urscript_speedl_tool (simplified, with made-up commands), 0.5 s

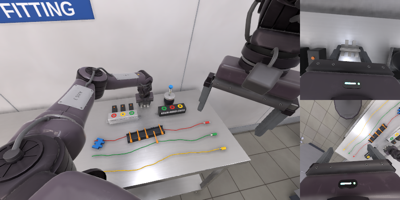R 175 224 183, 0 100 0, -82 0 57, 110. L -41 649 641, -5 94 32, 99 0 16, 56. Base. Camera 668, 0 69 72, 100 0 0

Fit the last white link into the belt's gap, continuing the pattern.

right: speedl(in_tool([0.000, 0.000, 0.000, 0.00, 0.00, 0.00]), a=5)
right: rq_move(0)
left: speedl(in_tool([0.043, 0.001, -0.122, 0.00, 0.00, 0.00]), a=5)
left: rq_move(147)
set_base([0.000, 0.000, 0.000])
